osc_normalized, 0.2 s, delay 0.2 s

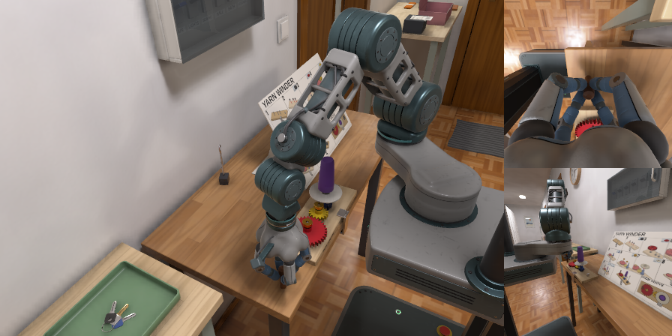R 311 254 814, 0 0 -100, 71 -71 0, 13, tips 0 -15 156, 17 0 156, 0 17 157, -16 0 156. Base. Camera 56 713 1500, 45 -66 -60, -85 -52 -7

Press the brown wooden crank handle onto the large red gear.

[0.011, -0.122, 0.153, 0.000, 0.000, 0.000, 1.00, 0.000, 0.000, 0.000, 0.000, 0.000, 0.000, 0.000, 0.000, 0.000, 0.000, 0.000, 0.000, 0.000, 0.000, 0.000]
